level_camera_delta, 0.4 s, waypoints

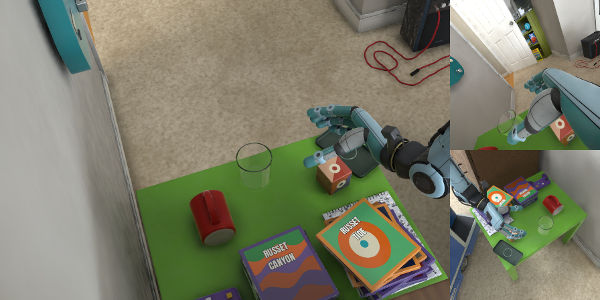R 117 833 647, -90 42 14, 17 5 98, 110, tips 18 -8 148, 25 119 149, 5 120 149, -15 120 145, -33 120 124. Camera 1448, -6 80 60, 100 8 0

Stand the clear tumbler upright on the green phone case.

R407587502500501469500t500501500i500500500m500500500r500500500l500500500
